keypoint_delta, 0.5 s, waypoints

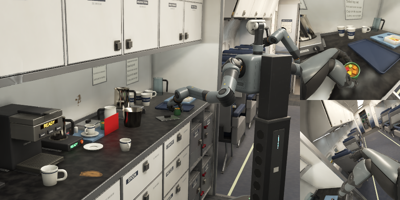R 798 202 2919, -78 40 48, 53 2 85, 96, tips 17 -13 122, 29 106 123, 6 107 125, -18 107 121. L 189 628 2560, 33 81 48, 82 1 -57, 52, tips 17 -10 124, 26 -79 125, 6 -78 125, -13 -40 66. Base. Camera 664, 0 21 98, 100 0 0

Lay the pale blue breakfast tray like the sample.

R500500500 L500500500485500510515500489t501488499i499506499m500506498r500500497 B500500500
